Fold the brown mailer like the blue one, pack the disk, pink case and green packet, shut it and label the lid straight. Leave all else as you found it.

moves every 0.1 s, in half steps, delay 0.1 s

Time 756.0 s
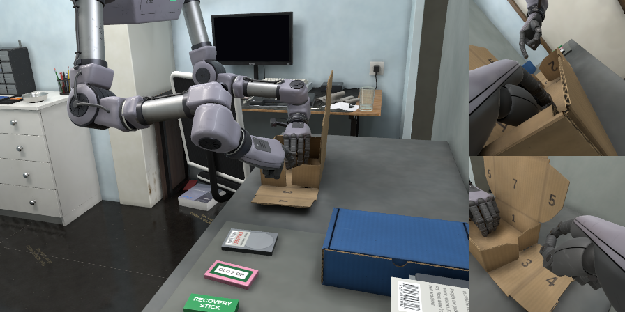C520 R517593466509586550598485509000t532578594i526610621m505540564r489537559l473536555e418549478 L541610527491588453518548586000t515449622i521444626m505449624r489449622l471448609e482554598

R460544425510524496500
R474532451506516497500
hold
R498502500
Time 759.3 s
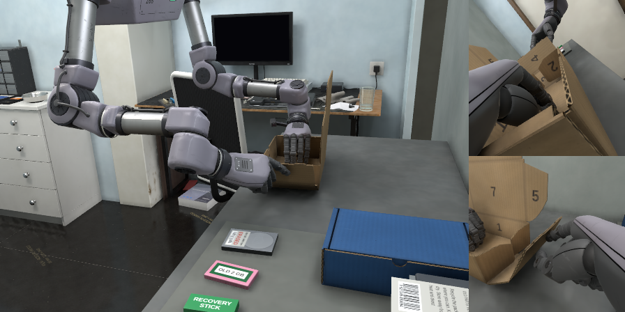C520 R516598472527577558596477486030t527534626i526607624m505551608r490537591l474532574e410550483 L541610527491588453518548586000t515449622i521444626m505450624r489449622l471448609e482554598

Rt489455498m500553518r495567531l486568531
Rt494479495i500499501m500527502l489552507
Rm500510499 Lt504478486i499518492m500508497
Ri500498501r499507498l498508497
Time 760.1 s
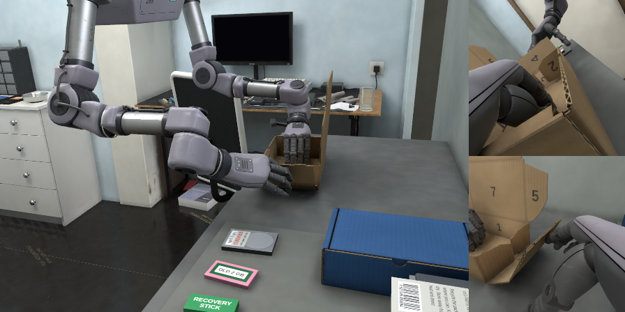C520 R516598472527577558596477486096t515488623i526605625m505606625r484606621l460602603e410550483 L541610527491588453518548586000t515449621i521444626m505450623r489449622l471448609e482554598

Ri500501500 Lt504477488i498519492
R498500502498494498500t500507501i500496501m500497500r500497500l500498501
R502498502492482489500t500511501i499493501m500494500r501493500l501495502
R506496501487470482500t500513501i499491500m500491500r501491500l501493503 Lt504477487m500509497
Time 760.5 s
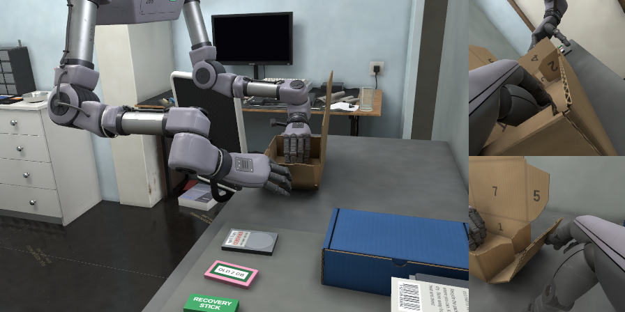C520 R517598472526577558596474492091t515495624i525598627m505603625r484603621l461599604e411550482 L541610527491588453518548586000t515449622i521443626m505449623r489449622l471448609e482554598

R510494500486464478500t500511500i499494499m500490500r501490500l501494503
R511494502486462478500i500496498m500489500r501490500l501494503
R511494502484462478500t500506500i500495499m500489500r501490500l502493503
R511494502484464478500t500505500m500495500r501494500l502493502
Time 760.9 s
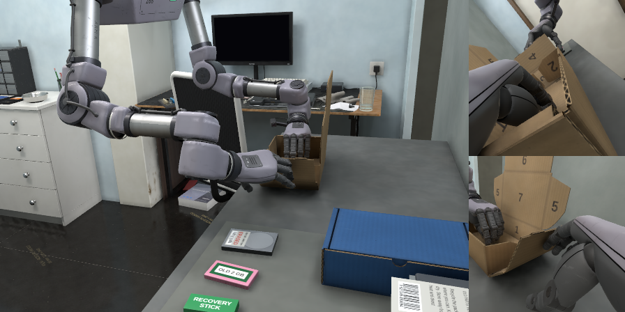C520 R519596472523580556589459521068t515506624i524590625m505589625r485589621l463591608e420549477 L541610527491588453518548586000t515449622i521444626m505449624r489449622l471448609e482554598

R513492504486462478500i500495500m500495500r501494500l501496501
R515492504486462478500i500499500m500499500l501496500
R515492504484464478500t500509500i500496500m500497500l501497500
R513490506484464478500t501517499i499493500m500496500
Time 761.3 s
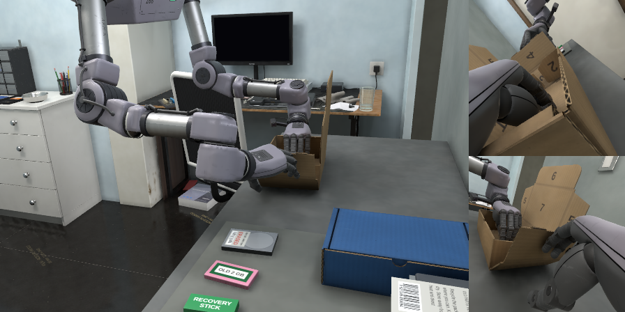C520 R522595473522582553572449548058t515512624i524584625m505585625r486584621l464584609e431547475 L541610527491588453518548586000t515449622i521444626m505449623r489449622l471448609e482554598

R515490508484464478500t500498500i500499500m500498500
R515490508485462480500t500492500
R515488508485462480500i500504500
R516486512485468482500i500501500
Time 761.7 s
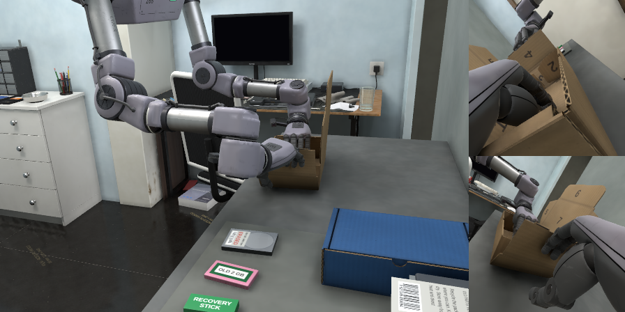C520 R526592474521584550547446570057t515511624i524583625m505582625r486584621l464584609e443545475 L541610527491588453518548586000t515449622i521444626m505449624r489449622l471448609e482554598

R516484526486478488500
R514482540486486498500
R512482551483494505500m500502500
R513482555481498507500
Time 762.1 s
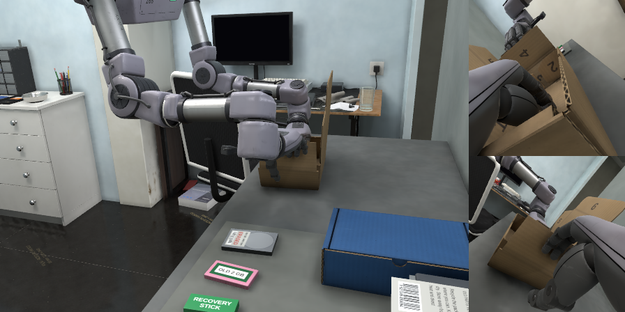C520 R529588481519589542536454581058t515510624i524583625m505582625r486583621l464584609e447546481 L541610527491588453518548586000t515449622i521444626m505450623r489449622l471448609e482554598

R515484558479500509500
R515488558478500512500
R515500556478500512500
R512512553477500510500i500502500m500499500
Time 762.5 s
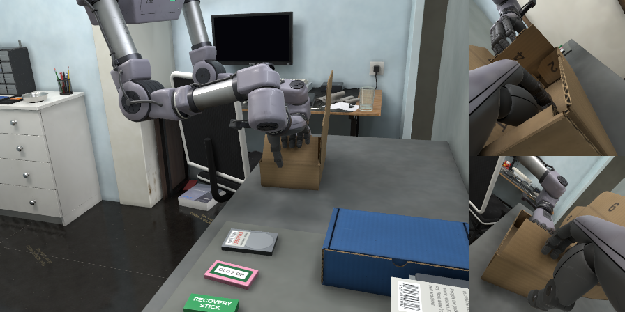C520 R533586492512596527538470587057t515510624i523580625m505584625r486583621l464584609e450550495 L541610527491588453518548586000t515449622i521444626m505450623r489449622l471448609e482554598

R511526545479500509500i500505500
R508538535481500509500i501506500
R503548522485500508500i501506500
R500548512489500506500
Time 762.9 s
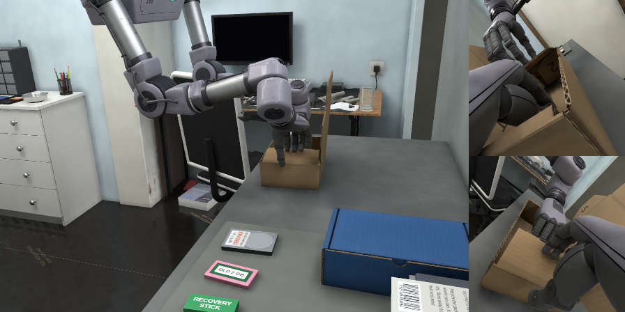C520 R535593499506599514540485590058t515510624i524584625m505583625r486583621l464584609e455551507 L541610527491588453518548586000t515449622i521444626m505449624r489449622l471448609e482554598

R499530504i500500501
Ri500498500
R496504499498500500500m500501501
Rm500501501
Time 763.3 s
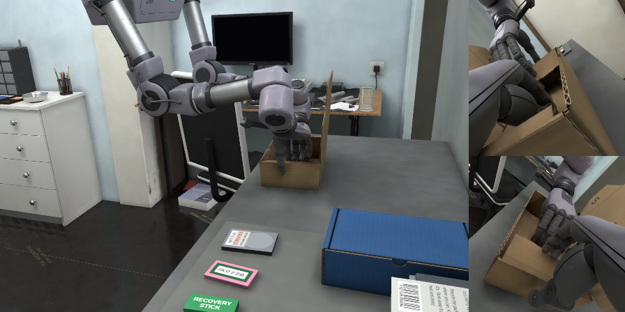C520 R535597499505599511540487591058t515510624i524584625m505583625r486583621l464584609e455551509 L541610527491588453518548586000t515449622i521444626m505449624r489449622l471448609e482554598

R498502500
hold
R498504500t500503500i500497500m500498500r500498500l500498500
R499512496496496503500t500507500i499494500m500494500r501494500l501494500
R503518493494492503500t500510500i499491500m500491500r501491500l502492500 L493518505502498502500
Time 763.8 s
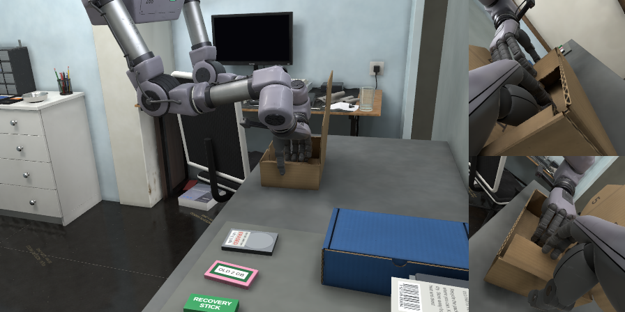C520 R535598499505599511540488591056t515511624i524582625m505583625r486582621l465582609e456550509 L541610527491588453518548586000t515449622i521444626m505449624r489449622l471448609e482554598

R505520493494492503500t500505500i500495500m500499500r500495500l501496500 L495518505
R503522491494490503500t500503500i500495500r500495500l501496500 L495518507
R501520492494490501500t500503500i500501500r500500501l501497500
R499520494496488501500t500499500i500499500m500499500r500500501 L497512507504498501500
